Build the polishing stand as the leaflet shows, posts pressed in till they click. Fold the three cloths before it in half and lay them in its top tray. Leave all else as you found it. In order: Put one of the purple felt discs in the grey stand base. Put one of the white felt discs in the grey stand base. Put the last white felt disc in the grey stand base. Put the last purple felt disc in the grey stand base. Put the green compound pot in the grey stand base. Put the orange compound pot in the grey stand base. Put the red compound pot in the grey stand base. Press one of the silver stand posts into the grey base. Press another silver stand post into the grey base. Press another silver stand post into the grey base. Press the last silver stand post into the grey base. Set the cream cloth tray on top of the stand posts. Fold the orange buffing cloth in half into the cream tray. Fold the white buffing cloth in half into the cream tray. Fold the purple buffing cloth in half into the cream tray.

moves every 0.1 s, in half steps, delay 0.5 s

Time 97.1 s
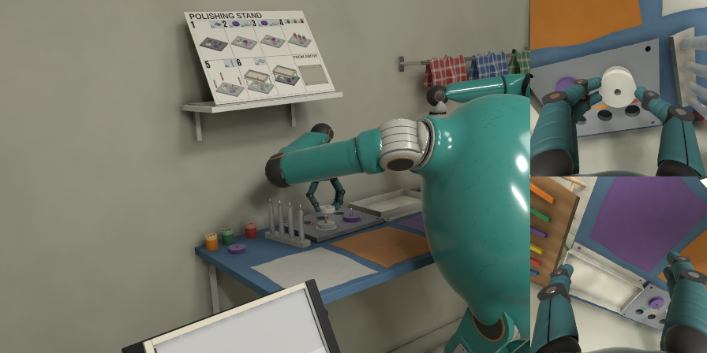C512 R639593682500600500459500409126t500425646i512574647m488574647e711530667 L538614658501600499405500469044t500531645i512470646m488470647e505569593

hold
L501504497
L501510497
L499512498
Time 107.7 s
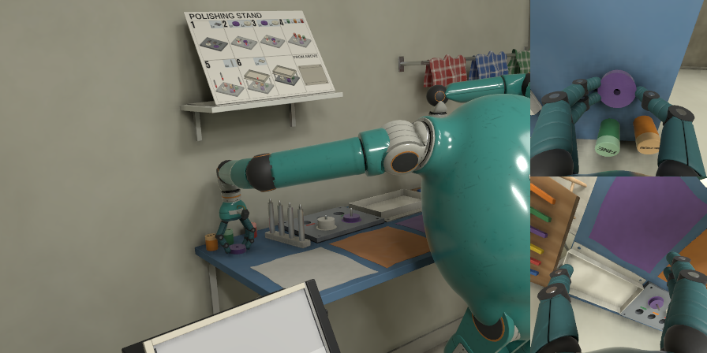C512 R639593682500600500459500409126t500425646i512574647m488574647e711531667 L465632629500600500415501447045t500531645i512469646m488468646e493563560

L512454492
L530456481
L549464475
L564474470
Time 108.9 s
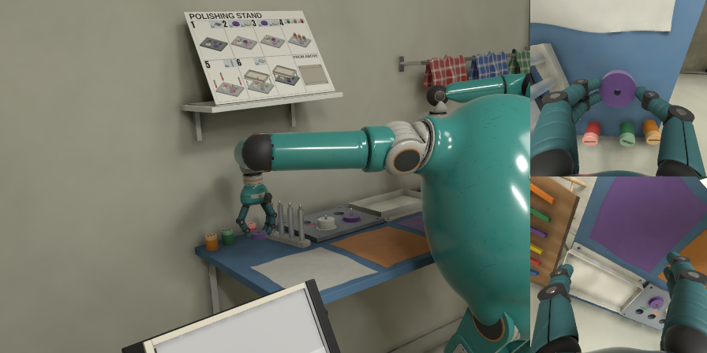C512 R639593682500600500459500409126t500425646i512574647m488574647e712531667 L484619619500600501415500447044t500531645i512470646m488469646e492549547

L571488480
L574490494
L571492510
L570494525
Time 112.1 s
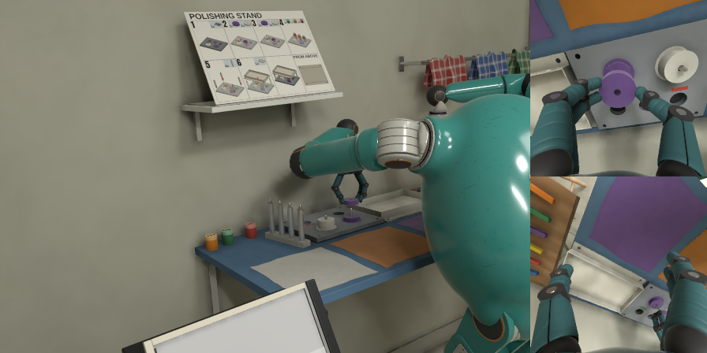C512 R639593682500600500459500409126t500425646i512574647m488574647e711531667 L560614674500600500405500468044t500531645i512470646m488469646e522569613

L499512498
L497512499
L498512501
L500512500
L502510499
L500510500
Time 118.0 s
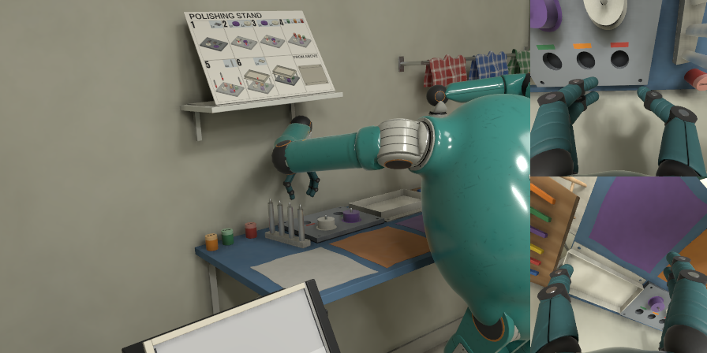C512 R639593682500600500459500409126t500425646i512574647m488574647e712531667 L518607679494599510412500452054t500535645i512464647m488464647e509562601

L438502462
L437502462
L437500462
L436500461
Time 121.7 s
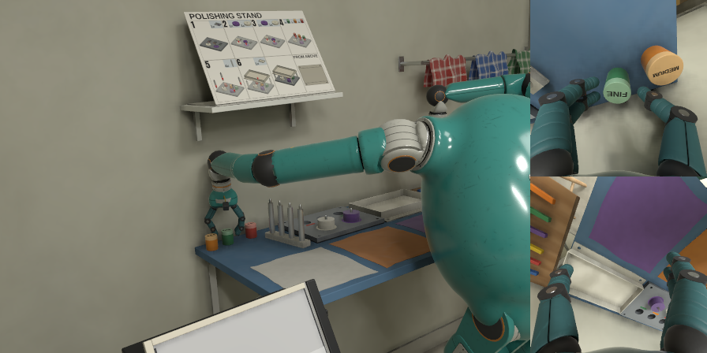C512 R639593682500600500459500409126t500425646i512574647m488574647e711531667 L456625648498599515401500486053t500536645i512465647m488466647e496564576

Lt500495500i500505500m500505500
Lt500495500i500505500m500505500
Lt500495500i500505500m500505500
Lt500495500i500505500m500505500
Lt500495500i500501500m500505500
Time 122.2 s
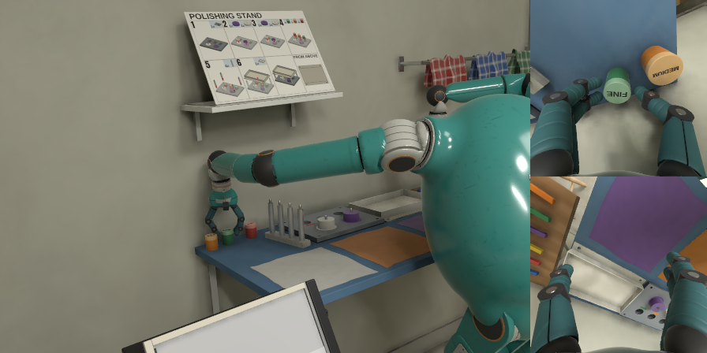C512 R639593682500600500459500409126t500425646i512574647m488574647e711531667 L456625648498599515401500486044t500531645i512470647m488470647e496564576

Lt500497499i500503499m500502499
Lt500494498i500506498m500505498
Lt500491496i500509497m500507497
Lt500492497i500506498m500506498
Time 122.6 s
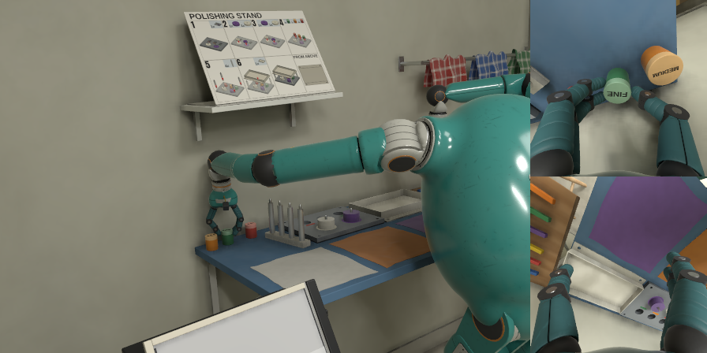C512 R639593682500600500459500409126t500425646i512574647m488574647e711531667 L456625648498599515401500486032t500525646i512475647m488476647e496564576

Li500507499
Lt500492498
hold
hold
L500490500
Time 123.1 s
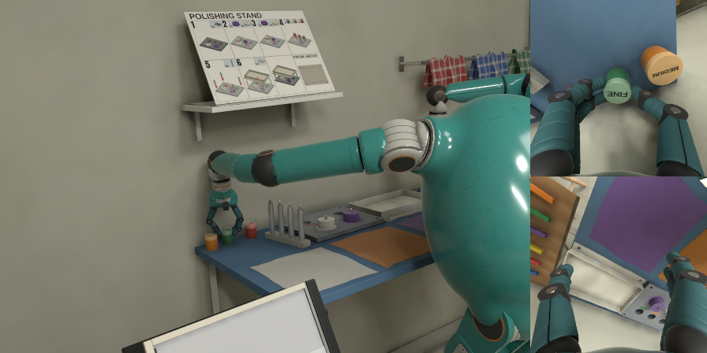C512 R639593682500600500459500409126t500425646i512574647m488574647e711531667 L456625648498599515401500486030t500524645i512476646m488477646e496564576

L500480500
L500464500
L501454502
L507444508500498500500
L517442513500494500500
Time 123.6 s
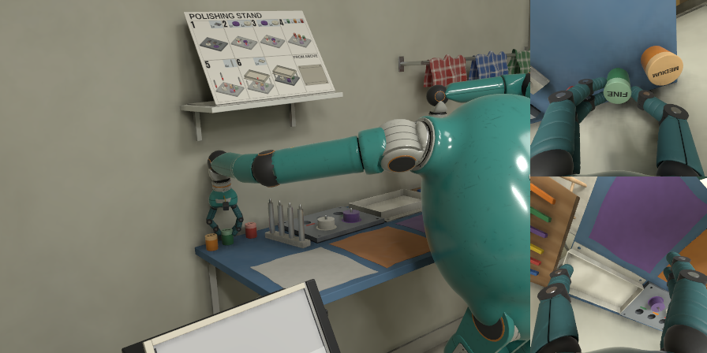C512 R639593682500600500459500409126t500425646i512574647m488574647e711531667 L456625648498599515401500486030t500524645i512476647m488477646e496564576

L527454518500484500500t500490497i500508497m500507498
L536472524497474499500t500489497i500509497m500508498
L542484530497470499500
L547488533500468500500
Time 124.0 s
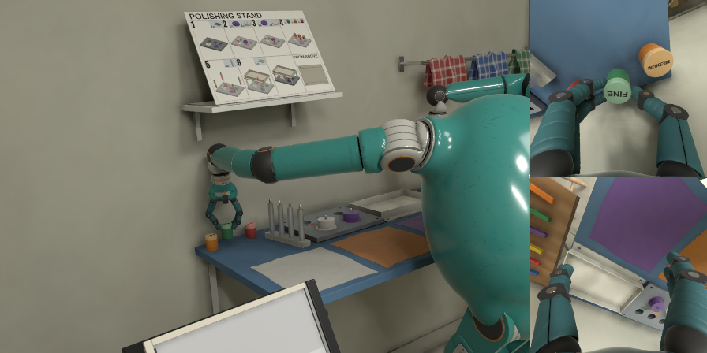C512 R639593682500600500459500409126t500425646i512574647m488574647e711531667 L456619648498599515401500486030t500524645i512476647m488477646e496561575

L549492532500468500500
L551492531500470500500
L554494534500478500500
L557494536500488500500
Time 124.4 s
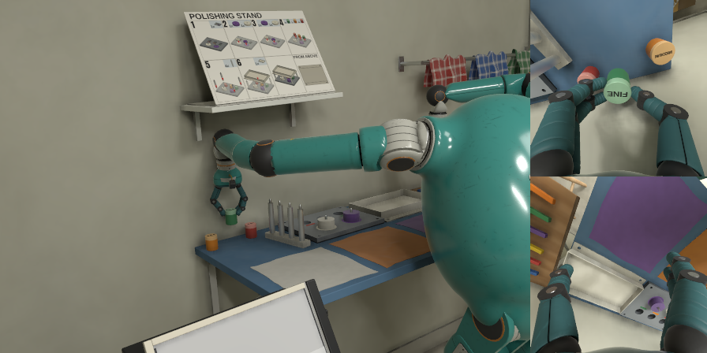C512 R639593682500600500459500409126t500425646i512574647m488574647e711531667 L462609651496599514403500475030t500524645i512476647m488477646e495557576

L559496537
L562498538
L562500538
L562500538
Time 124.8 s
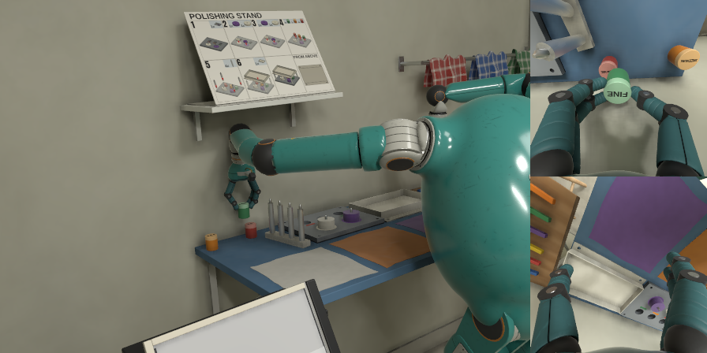C512 R639593682500600500459500409126t500425646i512574647m488574647e711531667 L473607659493599513413500451030t500524645i512476647m488477646e497558581

L563498538
L565500535
L564502533
L565504531500502500500
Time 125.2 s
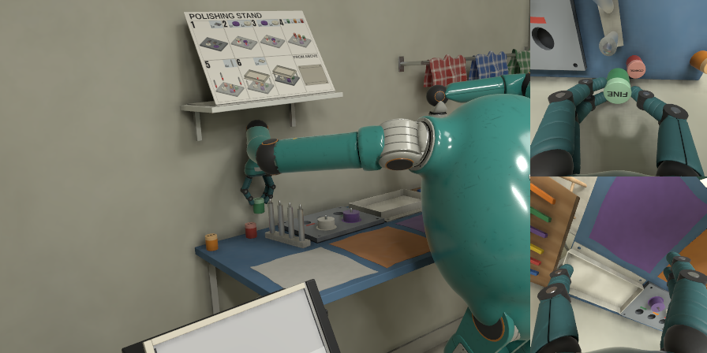C512 R639593682500600500459500409126t500425646i512574647m488574647e711531667 L484606666492599513415500448030t500524645i512476647m488477646e499559586

L567504530500504500500
L568504527500504500500
L567506524500504500500
L567506524500504500500
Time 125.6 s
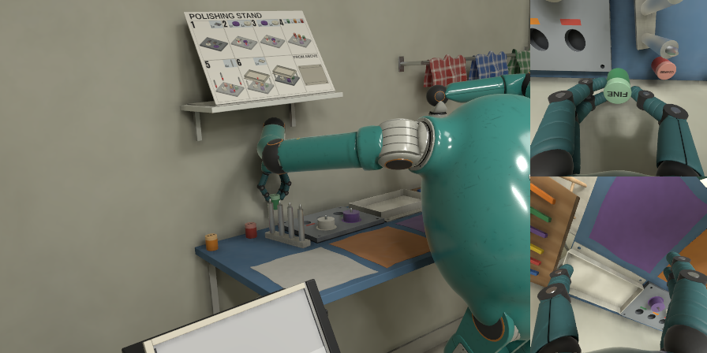C512 R639593682500600500459500409126t500425646i512574647m488574647e711531667 L500606675492599513415500448030t500524645i512476647m488477646e504560595

L567506524500504500500
L567508524500504500500
L568506526499504498500
L568506526501504497500
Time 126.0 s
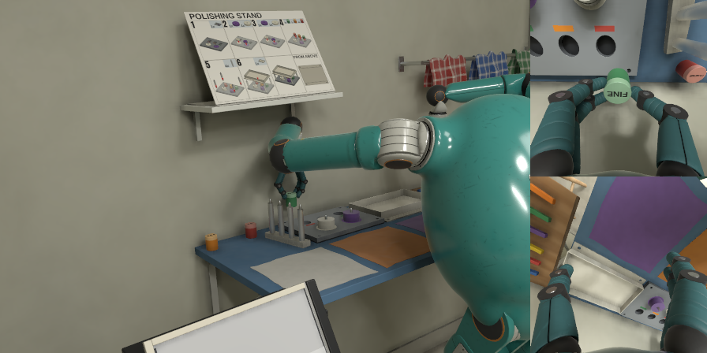C512 R639593682500600500459500409126t500425646i512574647m488574647e711531667 L512607681492599513414500450030t500524645i512476647m488477646e508562601

L567506524502504499500
L567508524500504500500
L565510522500504500500
L560516520
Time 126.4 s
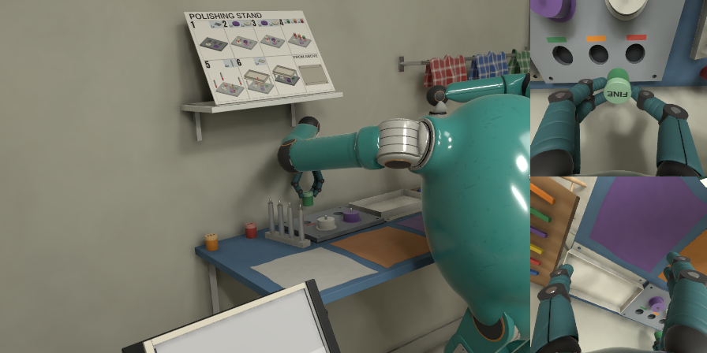C512 R639593682500600500459500409126t500425646i512574647m488574647e711531667 L527609686493599513412500452030t500524645i512476647m488477646e514563607

L544522517500502500500
L527528512
L515524506
L507518502
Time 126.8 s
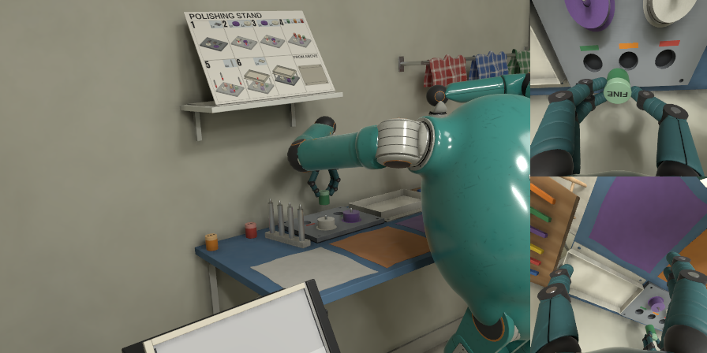C512 R639593682500600500459500409126t500425646i512574647m488574647e711531667 L541610691494599513411500455030t500524645i512476647m488477646e522564614

L503508501
hold
hold
L500500500
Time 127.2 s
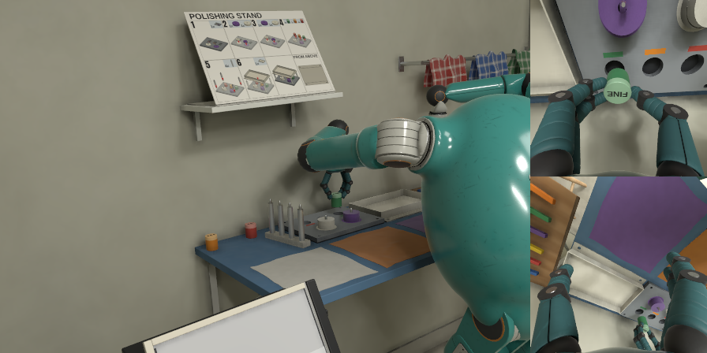C512 R639593682500600500459500409126t500425646i512574647m488574647e711531667 L551615695494599513410500456030t500524645i512476647m488477646e528566619

L500504500
L500508500
L501510497
L501508497
L500508500
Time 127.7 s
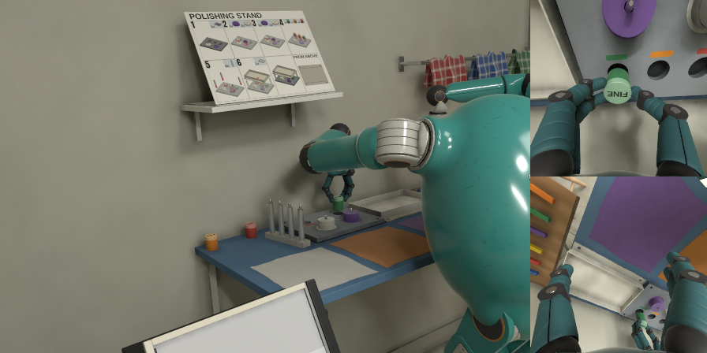C512 R639593682500600500459500409126t500425646i512574647m488574647e711531667 L552618696494599513410500456030t500524645i512476647m488477646e529567619

L500510500
L500510500
L500510500
L500510500
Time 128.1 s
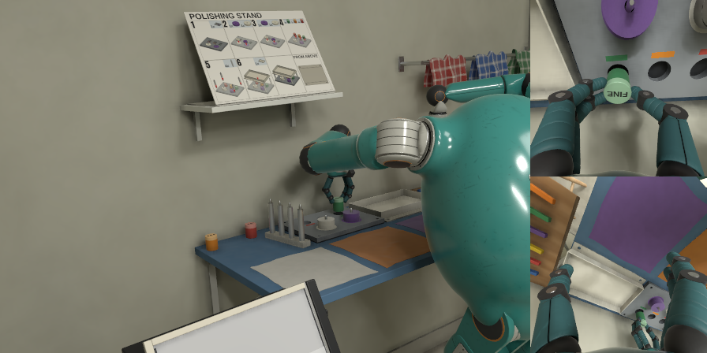C512 R639593682500600500459500409126t500425646i512574647m488574647e712531667 L552619695494599513410500456030t500524645i512476647m488477646e529568619

L502510499
L502508499
L500508500
L500508500
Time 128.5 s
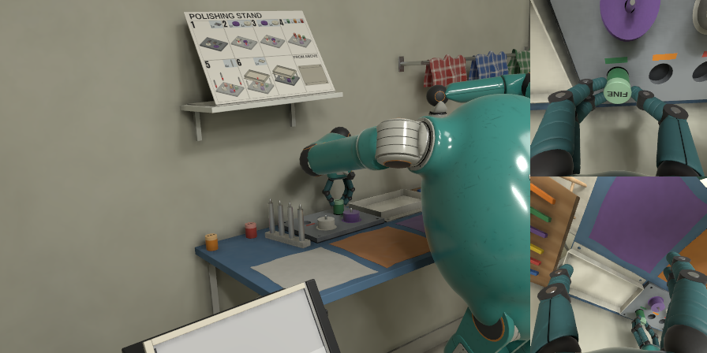C512 R639593682500600500459500409126t500425646i512574647m488574647e712531667 L552621695494599513410500456030t500524645i512476647m488477646e529569619

L500508500
L500510500
L500510500
hold
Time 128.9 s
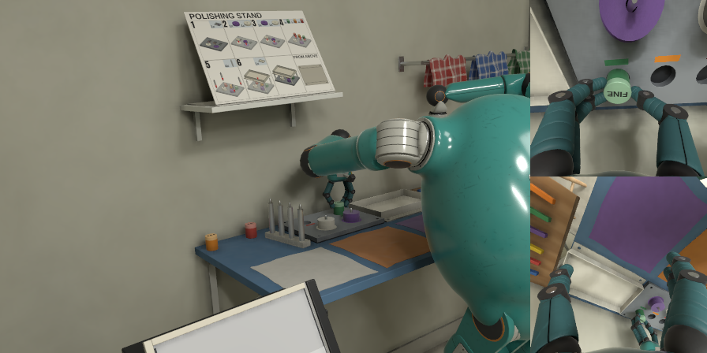C512 R639593682500600500459500409126t500425646i512574647m488574647e712531667 L553623695494599513410500456030t500524645i512476647m488477646e530570619

L500500500
hold
hold
hold
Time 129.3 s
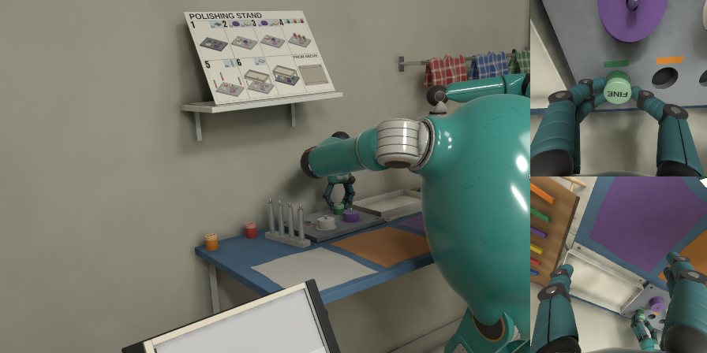C512 R639593682500600500459500409126t500425646i512574647m488574647e711531667 L553625695494599513410500456030t500524645i512476647m488477646e530571618

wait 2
Lt500492497i500506498m500505499
Lt500498500i500502500m500501500
Lt500501500i500499500m500499500
Lt500502500i500498500m500498500
Lt500503500i500497500m500497500
Lt500505500i500495500m500495500
Lt500510500i500491500m500491500
Lt500508500m500492500
Li500495500
Lm500497500
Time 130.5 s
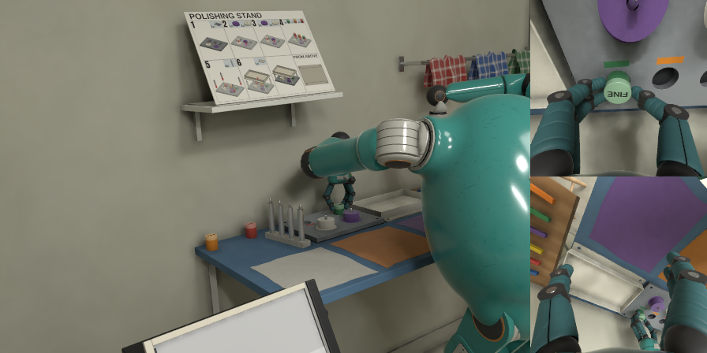C512 R639593682500600500459500409126t500425646i512574647m488574647e711531667 L553625695494599513410500456033t500526646i512475647m488476646e530571619

hold
hold
L500492500
L500480500
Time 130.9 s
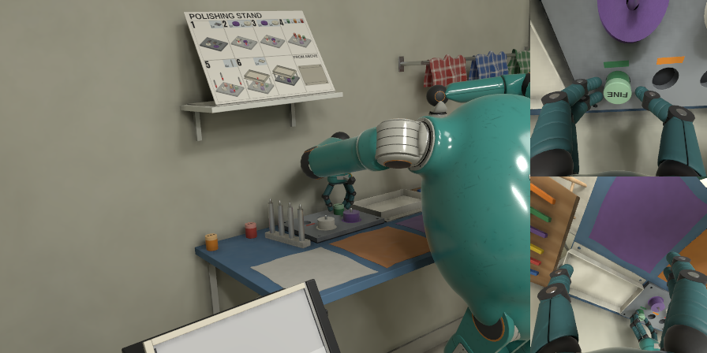C512 R639593682500600500459500409126t500425646i512574647m488574647e712531667 L553625695494599513410500456049t500534646i512467647m488468647e530571619

L497466499
L495456498
L477454493
L457460485500498500500
L442472479500496500500
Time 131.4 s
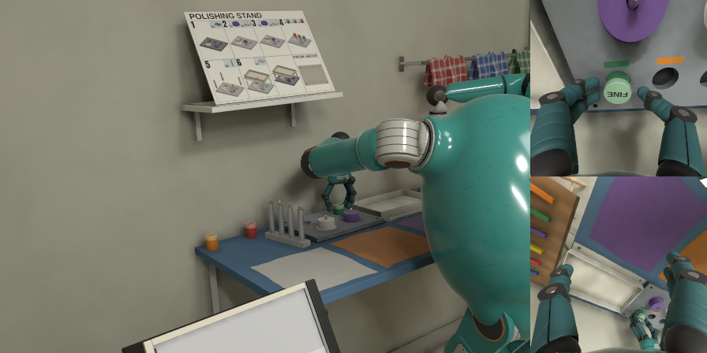C512 R639593682500600500459500409126t500425646i512574647m488574647e712531667 L553625695494599513410500456052t500535645i512466647m488466647e530571619

L435484478500496500500
L433490476500496500500
L433490476500496500500
L433490478498496501500
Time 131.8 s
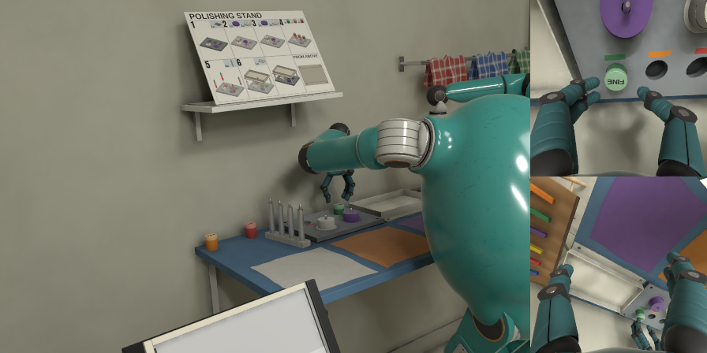C512 R639593682500600500459500409126t500425646i512574647m488574647e712530667 L551616695494599513410500456052t500535645i512466647m488466647e527567618

L433490476498496501500
L435492476500496500500
L435490476501496502500
L433490478501496502500
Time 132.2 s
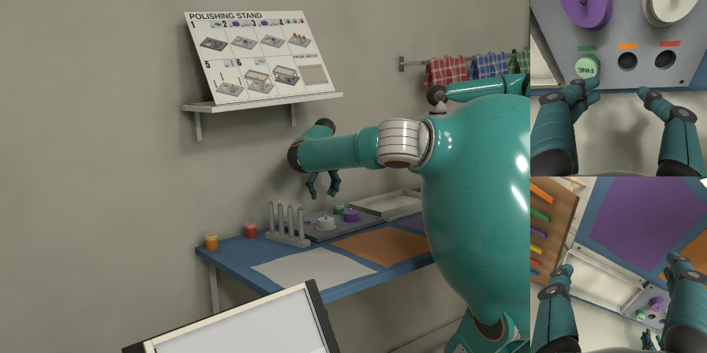C512 R639593682500600500459500409126t500425646i512574647m488574647e712531667 L537611690494599514411501454052t500535645i512466647m488466647e519565612

L433490476500496500500
L435492476500496500500
L436492473500496500500
L435496471
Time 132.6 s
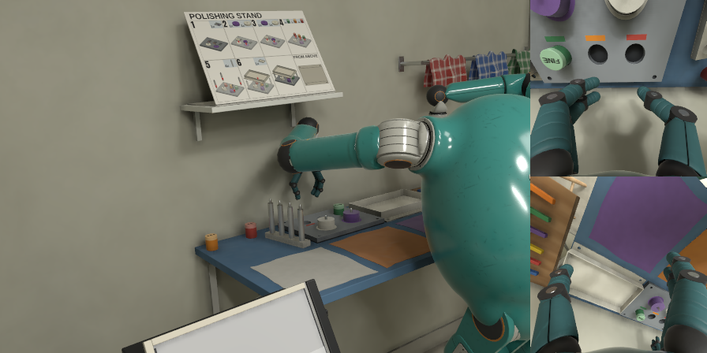C512 R639593682500600500459500409126t500425646i512574647m488574647e712531667 L523609685493599513413500451052t500535645i512466647m488466647e512563605

L434498468
L437498464
L439498464
L439502464
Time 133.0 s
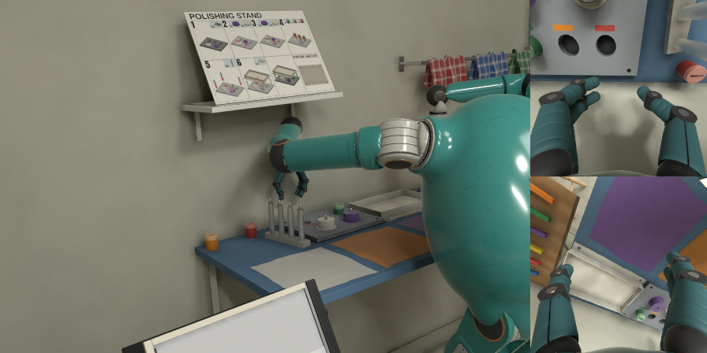C512 R639593682500600500459500409126t500425646i512574647m488574647e712531667 L509607680492599513414500449052t500535645i512466647m488466647e507561599

L439502464
L438500462
L441500463
L440502461
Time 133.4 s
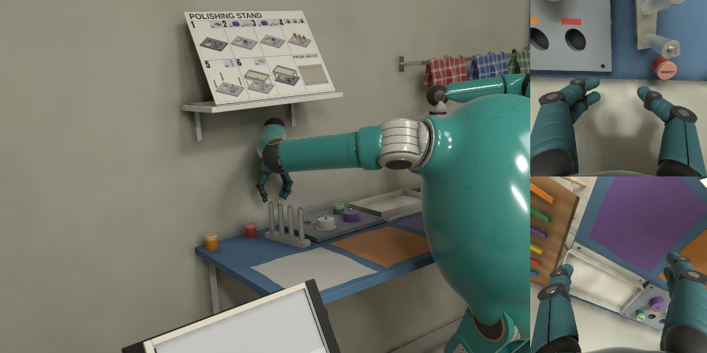C512 R639593682500600500459500409126t500425646i512574647m488574647e712531667 L495606673492599513415500448052t500535645i512466647m488466647e502559592

L441504463
L440506461500502500500
L442510459500504500500
L443512456500504500500
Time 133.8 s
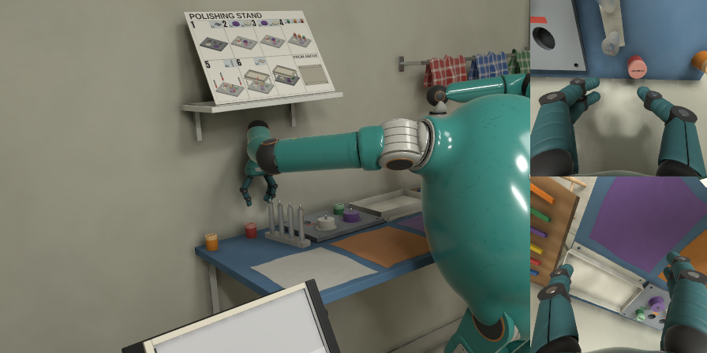C512 R639593682500600500459500409126t500425646i512574647m488574647e712531667 L482606665492599513415500448052t500535645i512466647m488466647e499558584

L445516457500506500500
L445516457501506502500
L445518457501506502500t500501500
L447518457500506500500
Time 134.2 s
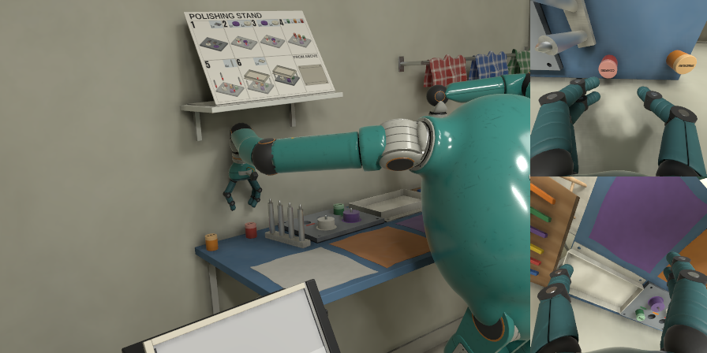C512 R639593682500600500459500409126t500425646i512574647m488574647e712531667 L467607655492599513414500449052t500535645i512466647m488466647e496557577

L450522458500506500500
L457534466
L471546476500502500500
L485550488
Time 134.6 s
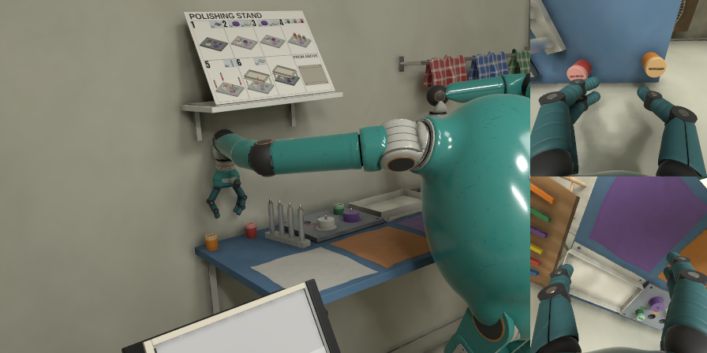C512 R639593682500600500459500409126t500425646i512574647m488574647e712531667 L457610647493599513412500452052t500535645i512466647m488466647e495557573

L496542495
L500530500
L500520500
hold
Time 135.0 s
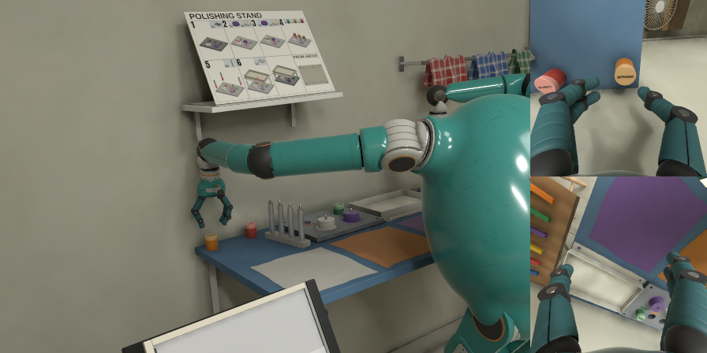C512 R639593682500600500459500409126t500425646i512574647m488574647e712531667 L446615638493599514410500456053t500536645i512466647m488466647e494558570

L500502500
hold
hold
Lt500495500i500505500m500505500
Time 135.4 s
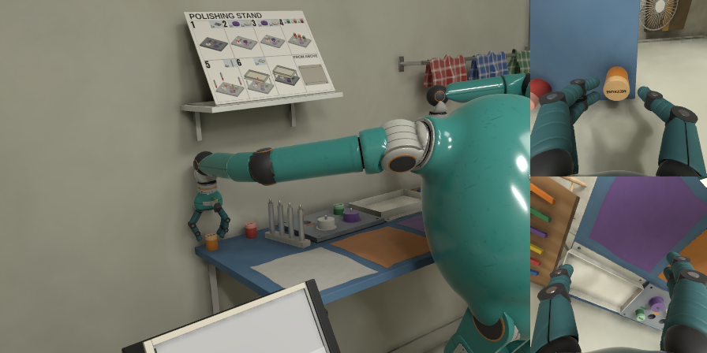C512 R639593682500600500459500409126t500425646i512574647m488574647e712531667 L444624637493599514410500456053t500536645i512466647m488466647e495562571

hold
Lt500495500i500505500m500505500
Lt500495500i500505500m500505500
Lt500495500i500505500m500505500
Lt500495500i500505500m500505500
Lt500495500i500505500m500505500
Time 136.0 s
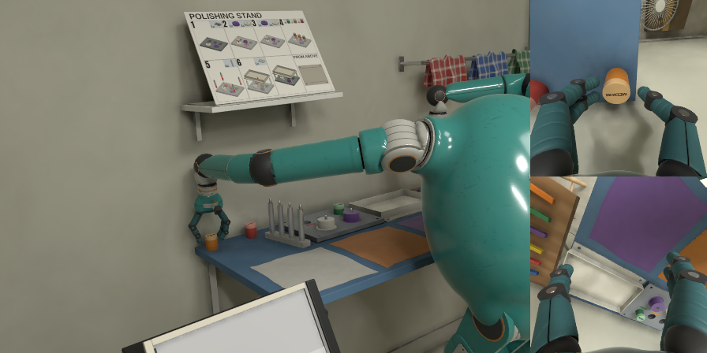C512 R639593682500600500459500409126t500425646i512574647m488574647e711531667 L444625637493599514410500456052t500535645i512466647m488466647e495563571

Lt500495500i500501500m500505500
Lt500495500m500505500
Lt500498499i500503499m500502499
Lt500495498i500507498m500505498
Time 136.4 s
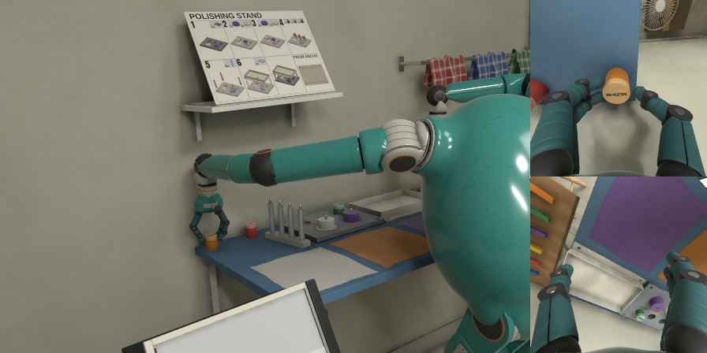C512 R639593682500600500459500409126t500425646i512574647m488574647e711531667 L444625637493599514410500456039t500529646i512473647m488473647e495563571

Lt500495498
Lt500493498
Lt500492498m500505499
Li500506499
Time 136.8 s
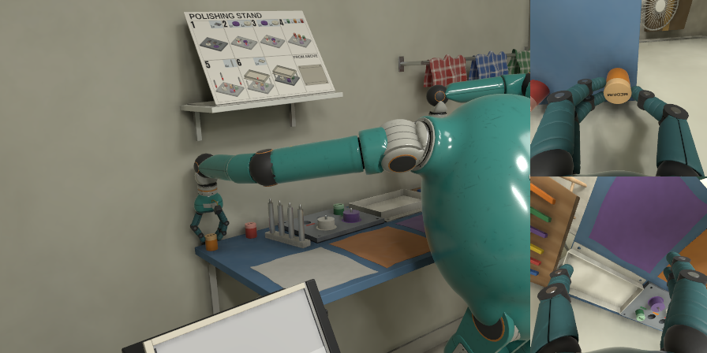C512 R639593682500600500459500409126t500425646i512574647m488574647e711531667 L444625637493599514410500456032t500525646i512475647m488476647e495563571

hold
Lm500506499
L500494500
L500486500i500507498
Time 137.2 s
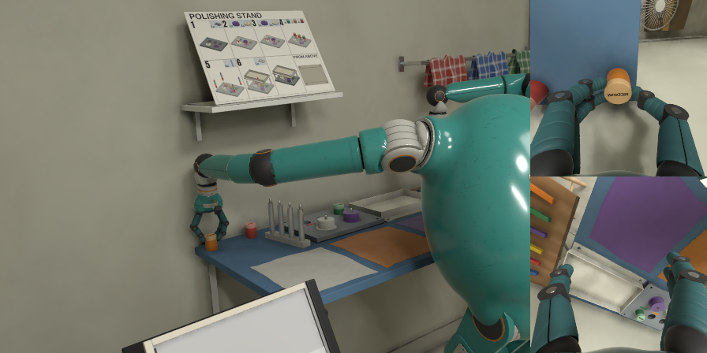C512 R639593682500600500459500409126t500425646i512574647m488574647e711531667 L444625637493599514410500456031t500525645i512476646m488477646e495563571

L500472500t500492497m500506498
L501458502
L506448504
L515440512
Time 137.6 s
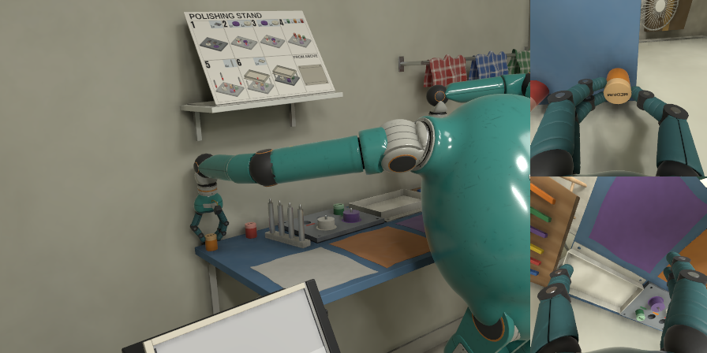C512 R639593682500600500459500409126t500425646i512574647m488574647e711531667 L444625637493599514410500456031t500524645i512476647m488477646e495563571

L529446524500498500500
L544466536500494500500t500490497i500508498m500507498
L552482541500494500500i500509498m500508498
L556490546500494500500
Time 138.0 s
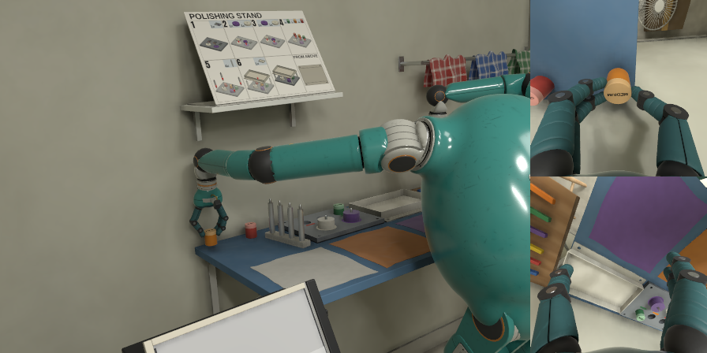C512 R639593682500600500459500409126t500425646i512574647m488574647e711531667 L444620637493599514410500456030t500524645i512476646m488477646e494560570

L558490546499494498500
L558492546499494498500
L558492546500494500500
L559494543
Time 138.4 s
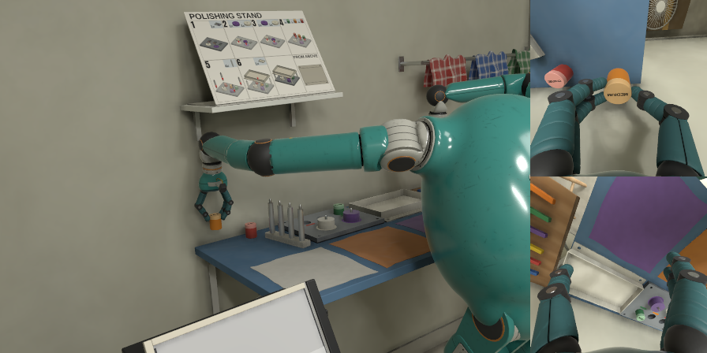C512 R639593682500600500459500409126t500425646i512574647m488574647e711530667 L450609642493599514411500454030t500524645i512476646m488477646e494556571

L561494543500498500500
L560496541
L562498538
L563500538
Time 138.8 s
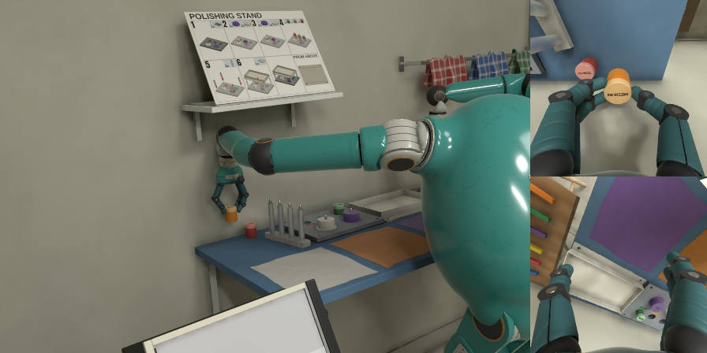C512 R639593682500600500459500409126t500425646i512574647m488574647e711531667 L464607653492599513414500450030t500524645i512477647m488477646e496556577

L562500538
L562500538
L563500538
L563498538
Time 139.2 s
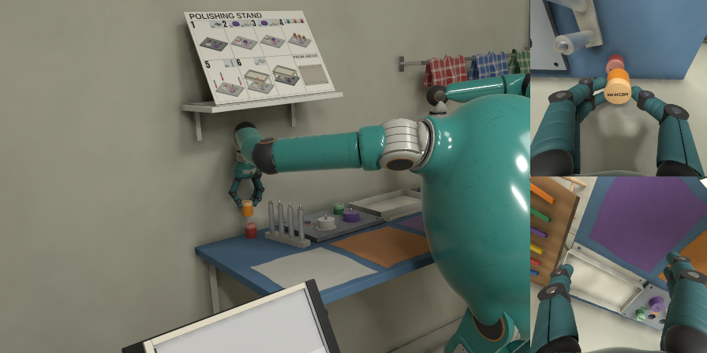C512 R639593682500600500459500409126t500425646i512574647m488574647e711531667 L475606661492599513414500448030t500524645i512477647m488477646e497557581

L563500536
L565502531
L570504525500502500500
L570504520500506500500
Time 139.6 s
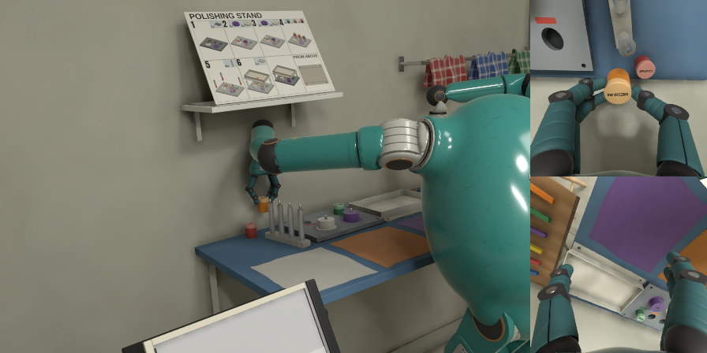C512 R639593682500600500459500409126t500425646i512574647m488574647e711531667 L489606669492599513414500448030t500524645i512477647m488477646e500559588

L570506519500506500500
L569508517500506500500
L571508516499506498500
L571508516499506498500
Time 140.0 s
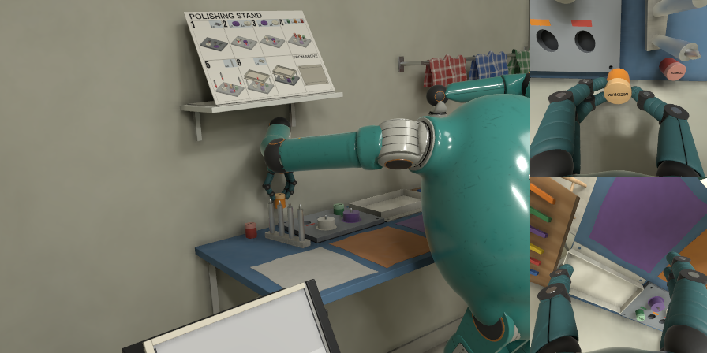C512 R639593682500600500459500409126t500425646i512574647m488574647e711531667 L503607676492599513414500448030t500524645i512477647m488477646e505560596

L571510516500506500500
L565516516500506500500
L550524510
L532532506
